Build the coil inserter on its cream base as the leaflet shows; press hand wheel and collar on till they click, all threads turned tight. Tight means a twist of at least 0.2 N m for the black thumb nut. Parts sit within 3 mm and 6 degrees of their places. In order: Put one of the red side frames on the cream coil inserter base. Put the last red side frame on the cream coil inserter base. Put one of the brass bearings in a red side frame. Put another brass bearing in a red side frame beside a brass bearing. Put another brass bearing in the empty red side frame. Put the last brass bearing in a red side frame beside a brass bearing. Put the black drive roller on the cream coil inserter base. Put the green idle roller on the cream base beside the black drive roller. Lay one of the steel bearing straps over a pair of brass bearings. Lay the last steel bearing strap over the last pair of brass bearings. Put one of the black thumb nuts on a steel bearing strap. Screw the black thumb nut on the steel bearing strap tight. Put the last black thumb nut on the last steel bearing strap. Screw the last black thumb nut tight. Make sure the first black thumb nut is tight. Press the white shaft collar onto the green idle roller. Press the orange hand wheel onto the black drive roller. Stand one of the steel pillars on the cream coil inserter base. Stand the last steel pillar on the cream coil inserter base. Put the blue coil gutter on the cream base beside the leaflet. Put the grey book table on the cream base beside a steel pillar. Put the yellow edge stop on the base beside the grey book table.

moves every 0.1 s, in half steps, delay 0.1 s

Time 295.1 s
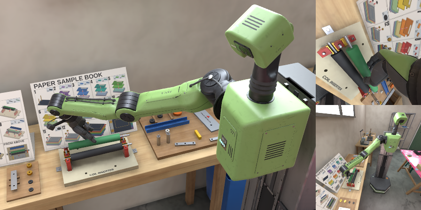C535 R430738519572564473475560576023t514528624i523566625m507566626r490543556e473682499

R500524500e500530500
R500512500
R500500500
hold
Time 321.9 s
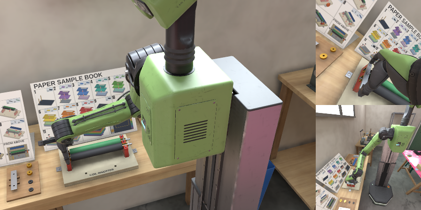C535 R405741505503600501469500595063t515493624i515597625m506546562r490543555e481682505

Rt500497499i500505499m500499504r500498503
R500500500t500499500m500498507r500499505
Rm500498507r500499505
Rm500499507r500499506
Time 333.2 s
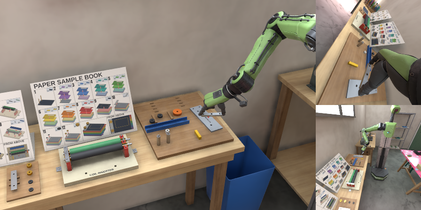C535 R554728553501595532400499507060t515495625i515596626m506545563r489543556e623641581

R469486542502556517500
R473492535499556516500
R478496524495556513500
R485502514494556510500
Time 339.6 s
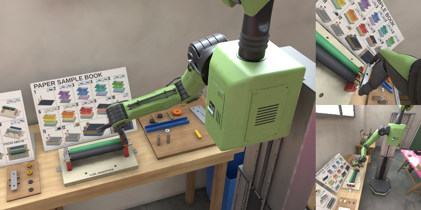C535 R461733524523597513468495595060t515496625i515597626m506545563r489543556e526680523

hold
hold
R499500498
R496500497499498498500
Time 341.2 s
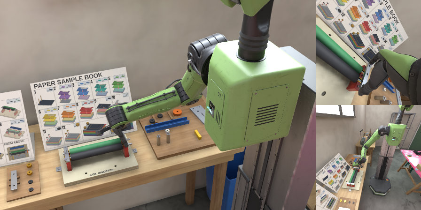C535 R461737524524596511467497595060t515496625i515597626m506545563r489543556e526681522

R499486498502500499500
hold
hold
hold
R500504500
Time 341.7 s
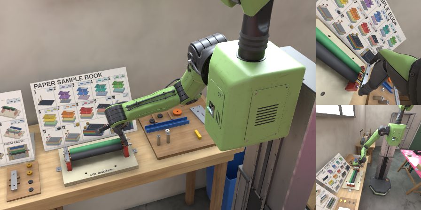C535 R460734524525596512467496594060t515496625i515597626m506545563r489543556e525680522

R500516500e497518499
R500530500e497532499
R500536500e498540501
R500526500e497530499
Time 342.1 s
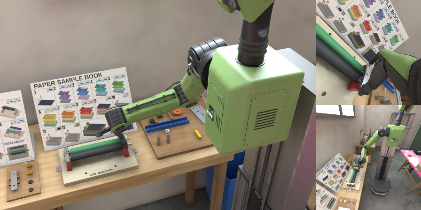C535 R461739524525596512468496595060t515496625i515597626m506545563r489543556e525683522

hold
hold
hold
hold
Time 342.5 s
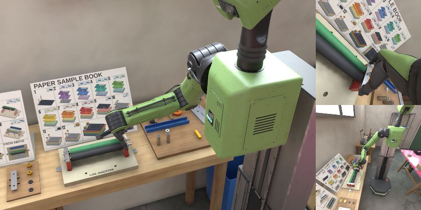C535 R460741524525596512467496594060t515496624i515596626m506545563r489543556e525687522

Rt500508501
Rt500504501i500497501
Rt500499500i500501500
Rt500498500i500502500
Rt500498500i500503499
Rt500497499
Rt500497499m500500501
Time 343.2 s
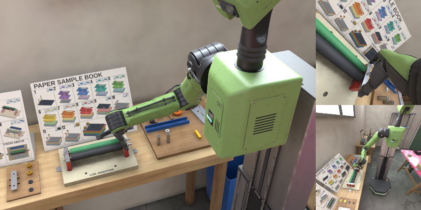C535 R460741524525596512468496595064t514493624i515598626m506545563r489543556e525687522

Rt500496499i500503499m500499505r500498505
Ri500504499m500500506r500499505
Ri500504499m500500506r501499505
Rt501500500i500503499m500500506r501499505
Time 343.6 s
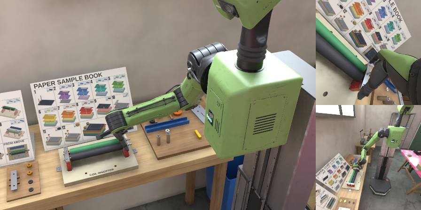C535 R461741524525596512468496595070t514488623i515602625m506544567r489541560e525687522

Rm500499505r500499505
hold
Rr500500502
hold
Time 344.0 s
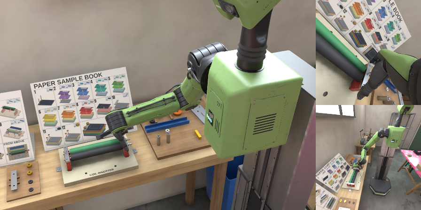C535 R461741524525596512468496594069t515488623i515603625m506543574r490540566e525687522

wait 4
R502484499502500499500
R503464501506500499500
R519450526515498504500
R541450558525496506500
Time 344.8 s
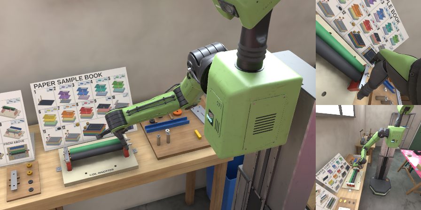C535 R461738524525596514467495594070t515488623i515603625m506543574r490540566e525686523

R540464556522496505500
R520484528
R503496505
hold
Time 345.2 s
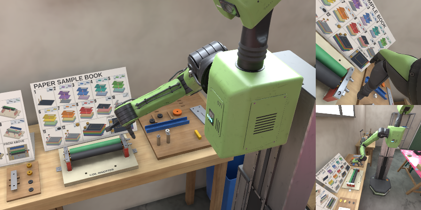C535 R467731534521594527466482592070t515488623i515603625m506543574r490540566e529677533

hold
hold
hold
hold
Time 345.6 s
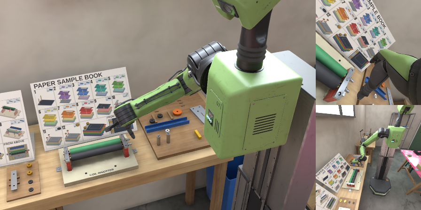C535 R467730533522594527466481592070t515488623i515603625m506543574r490540566e529677533

R500500500
hold
hold
hold
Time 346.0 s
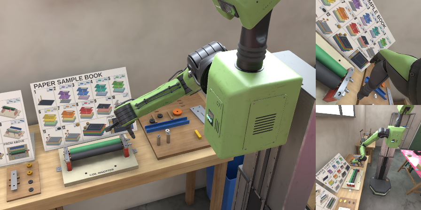C535 R467730533522594527466481592070t515488623i515603625m506543574r490540566e529677533

hold
R526500536511494508500t500508501i500496501
R551498573517488516500t500516501i500488501
R559500582516482519500t500515501i500489500
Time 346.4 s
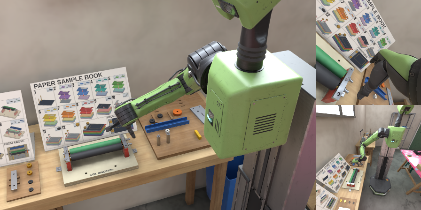C535 R468731536520593530465478591067t515490624i515601625m506543574r490540566e530674536

R552502571509482518500t500512500i500493499
R541506558502482514500t500513500i500492499
R537508553501486511500t500513500i500489500
R540516561501496506500t500512500i500488500
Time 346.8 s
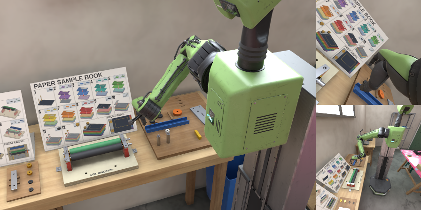C535 R479731552503592538457467584041t515509624i515588625m506543574r490540566e532648550

R549524574502506504500t500508500i500488500
R558534590502516504500t500502500i500496500r500500499
R562544597500520500500t500499500i500498500r500500499
R557552586493516499500t500499500i500497500r500499500
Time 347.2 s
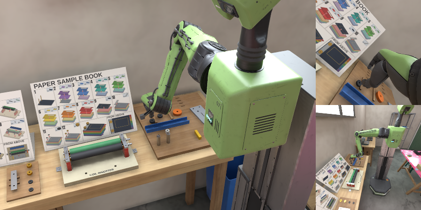C535 R488735567501592539460465585023t515520625i515574625m506543574r490540566e527637552

R544552568488510497500t500505499i501492499m500500499r500500499
R529542546486504498500t500502500i500498500m500501500r500500501
R518532529488500499500t500506499i500495499m500500499r500501499
R509516514493498499500t500499500i500502500m500500501r500500501
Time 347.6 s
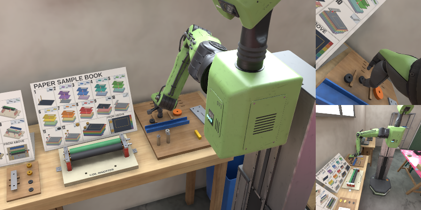C535 R498746581505595532467472590019t515522624i516569625m506543573r490540565e536641552

Rt500499500i500502500
hold
hold
hold
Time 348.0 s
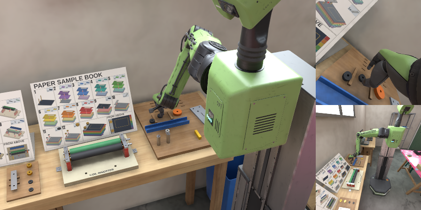C535 R499748583505596528466475591020t515522624i516571625m506543574r490540566e537642552

hold
R499500498
hold
R499500498
R499500498
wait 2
R500496500
R500482500e500482500
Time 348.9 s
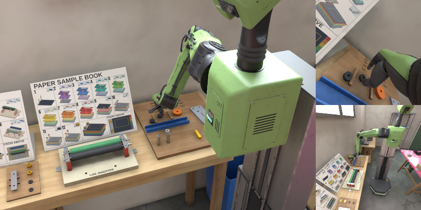C535 R499748583505596529466475591020t515522624i516572625m506543574r490540566e537642552

R500464500e500464500
R500450500e496450502
R499446498e490444503
R499448498e492446502
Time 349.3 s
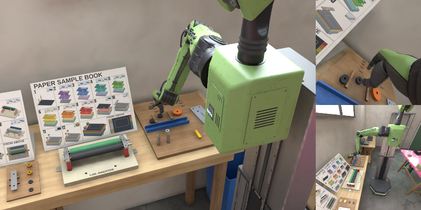C535 R499742583505596529466475591020t515522624i516572625m506543574r490540566e536635552

R500458500e506460499
R500474500e512480497
hold
hold
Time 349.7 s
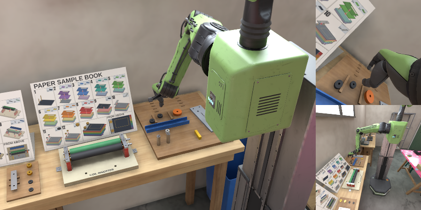C535 R499733583505596529466475591020t515522624i516572625m506543574r490540566e537627552

hold
R501514502491498500500
R502526504481494502500
R503538507474492501500
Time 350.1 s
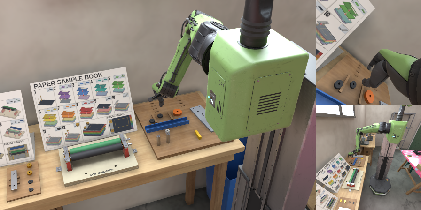C535 R499734583505596527466476591020t515522624i516572625m506543574r490540566e537627552

R503544507472490502500
R504548505473492504500
R504548503476492505500
R502548499482492504500
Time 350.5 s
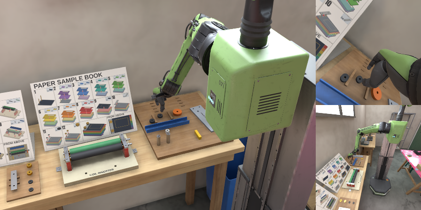C535 R499743583502600508461493592020t515522624i516572625m506543574r490540566e541631550

R501546497490494503500
R499538498496498502500
R499526498
R497514499
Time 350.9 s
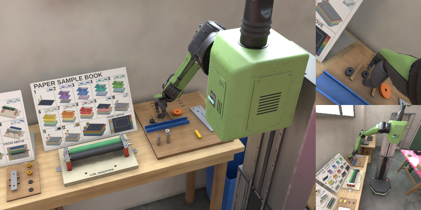C535 R500752583499600499457500590020t515522624i516572625m506543574r490540566e546642546

hold
R500500500
hold
Rt500504500i500497500
hold
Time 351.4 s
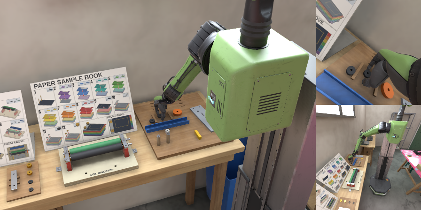C535 R500754583499600500457500590020t515522624i516572625m506543574r490540566e547644545

Rt500504500i500496500
Rt500504500i500496500
hold
Rt500503500i500496500
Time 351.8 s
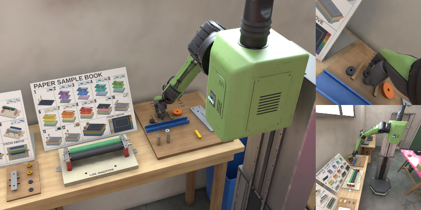C535 R500754583499600500457500590014t515527624i516568625m506543574r490540566e547644545

Rt500503500i500496500
Rt500503500i500496500
Rt500499500i500499500
Rt500505499i501493498m500500499r500500499
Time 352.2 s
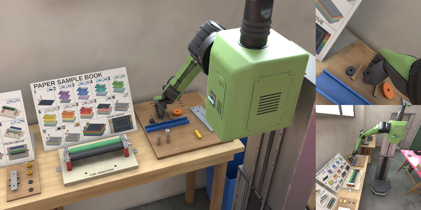C535 R500754583499600500457500590010t516529624i515566626m506543574r490540566e547644545

Rt501512497i502487496m500500497r500500497
Rt501517495i502484495
R500498500m500500497r500500497
R500494500t501516495i502485495m500500497r500500497
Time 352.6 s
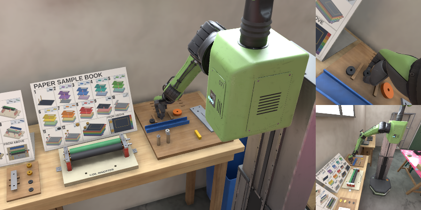C535 R500754583499600500457500590008t516530624i516564625m506543572r490540564e547644545

R500488500m500500497r500500497
R498480501505502497500m500500497r500500497
R496470502512506497500m500500497r500501497
R491454500520508495500
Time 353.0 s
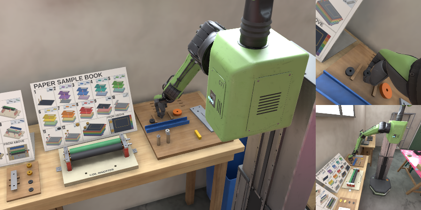C535 R500752583500600501458499591008t516531624i516564625m506543568r490540560e546641546

R489442492528508493500m500500497r500501498
R480432472530504492500
R471432449528498493500
R456446417514486493500m500501498r500501499
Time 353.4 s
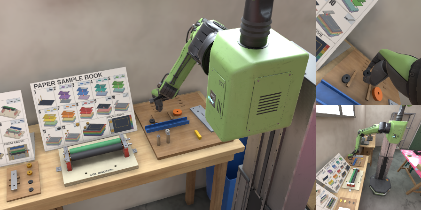C535 R498743583504599515462487592008t516531624i516564625m507544565r490541558e541633550

R444466394500474491500
R435486383485464492500
R429498381477458493500
R429500381475454494500
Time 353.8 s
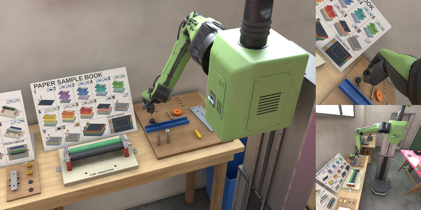C535 R486733562506597522447485583008t516531624i516564625m507545563r490542556e534629551

R434494381477452498500
R439486387478452500500
R444482398481456502500
R456482417487464504500
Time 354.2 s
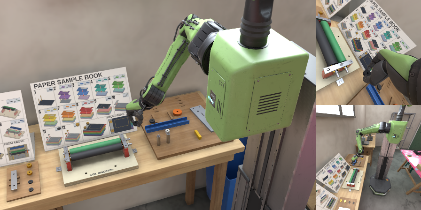C535 R472731538503600507422498562008t516531624i516564625m507545563r490542556e531631551

R468484438490474503500
R484490466495484503500
R494496487496494502500
hold
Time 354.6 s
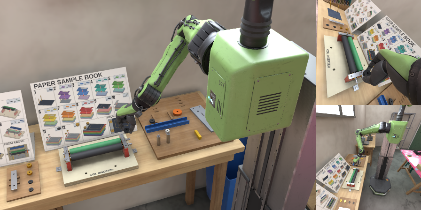C535 R465728524501600501411500545008t516531624i516564625m507545563r490542556e530632550

hold
R500500500
hold
B503500500
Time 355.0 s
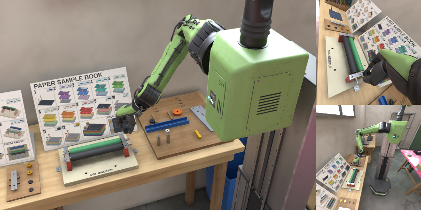C535 R465728524500600500411500545008t516531624i516564625m507545563r490542556e529631550

B512500500
B525500500
B539500500
B550500500
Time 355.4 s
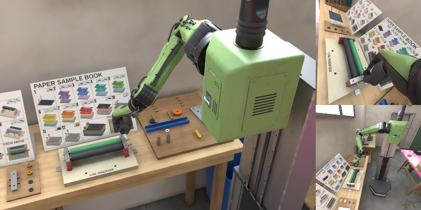C535 R460728522500600500411500545008t516531624i516564625m507545563r490542556e525631549

B558500500
B564500500
B566500500
B565500500
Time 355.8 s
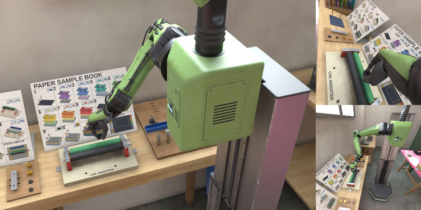C535 R435728514500600500411500545008t516531624i516564625m507545563r490542556e503631542

B562500500
B555500500
B546500500
B534500500
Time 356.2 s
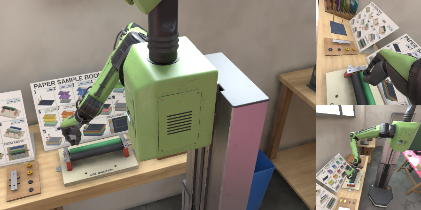C535 R412728507501600500411501545008t516531624i516564625m507545563r490542556e479631534

B521500500
hold
hold
hold
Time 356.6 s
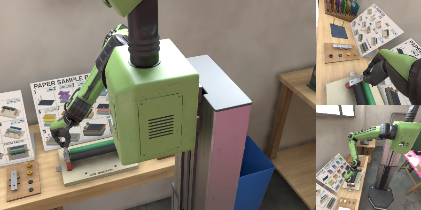C535 R405728504501600500411501545008t516531624i516564625m507545563r490542556e469631531

hold
hold
R497508499497492499500
R501516502494484496500
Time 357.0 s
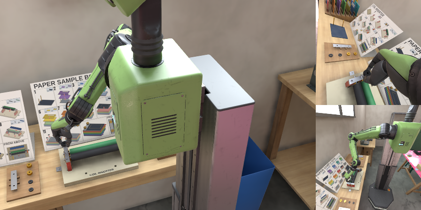C535 R405728504500600500411501545008t516531624i516564625m507545563r490542556e470631531

R504520503495484498500
R501522502498488501500
R499520498498490501500
R499514498498492501500
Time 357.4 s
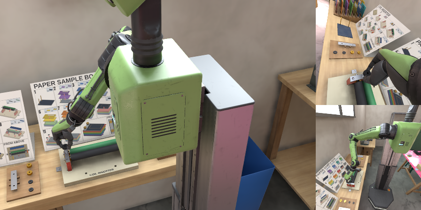C535 R406733505502600497406503535008t516531624i516564625m507545563r490542556e472633530

R499506498500496500500
hold
R500500500
R500500500
hold
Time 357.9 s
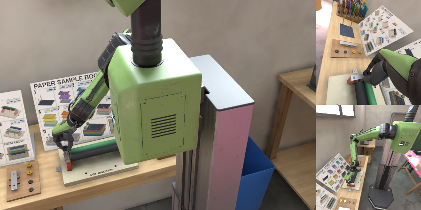C535 R405734505501600497406502533008t516531624i516564625m507545563r490542556e474636530

R500500500503502501500
R502500499504506500500
R502504499
R500506500
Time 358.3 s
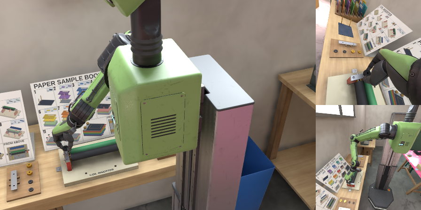C535 R406734505501600498406502535008t516531624i516564625m507545563r490542556e475637529

R500508500
R500508500500502500500
R500510500501504502500
R500512500501506502500
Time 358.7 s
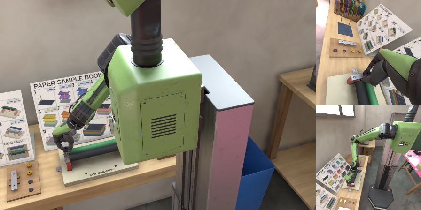C535 R406736505501600499407501536008t516531624i516564625m507545563r490542556e477640528

R500510500500506500500
R500508500500504500500
hold
R500502500500502500500
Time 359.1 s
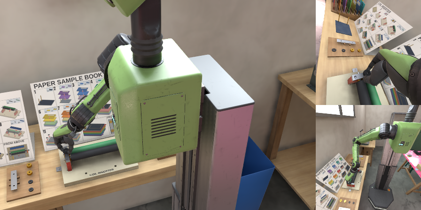C535 R406738505500600499408501539008t516531624i516564625m507545563r490542556e479644526

hold
hold
R499500498504506498500
R499500498506518499500
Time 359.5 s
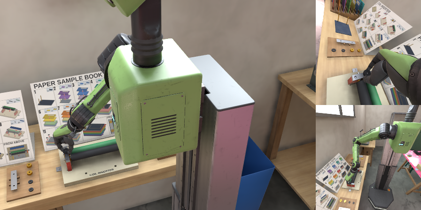C535 R406738505500600499408501540008t516531624i516564625m507545563r490542556e479645526

R500500500501552502500
R501500502493584508500
R501500502490602511500t502517495r500501499
R501502502491606513500
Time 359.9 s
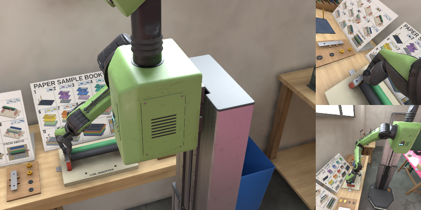C535 R406738505497600498433500574008t515531624i516564625m507545563r490542556e482654520

R503500501494606514500
R503500501496604515500
R503500501499604516500
R504500498504602518500
